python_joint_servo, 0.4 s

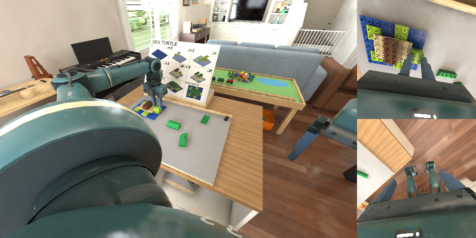R joints 104 17 -77 105 -72 103 -88, 352 -8 247, 0 0 -100, 0 -100 0, 110. L joints -17 85 17 82 86 -88 16, 357 603 61, 1 -1 -100, 43 -90 1, 25. Torso joints 327. Base. Head 52 40. Camera 81 67 465, 47 60 -64, 79 -61 0
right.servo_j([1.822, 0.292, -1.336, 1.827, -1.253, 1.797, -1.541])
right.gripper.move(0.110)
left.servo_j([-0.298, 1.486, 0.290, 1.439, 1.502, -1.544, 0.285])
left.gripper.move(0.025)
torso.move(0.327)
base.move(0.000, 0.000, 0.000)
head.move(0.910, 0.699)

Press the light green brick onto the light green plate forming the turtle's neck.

right.servo_j([1.822, 0.291, -1.336, 1.826, -1.253, 1.797, -1.541])
left.servo_j([-0.300, 1.485, 0.275, 1.432, 1.504, -1.527, 0.279])
left.gripper.move(0.015)
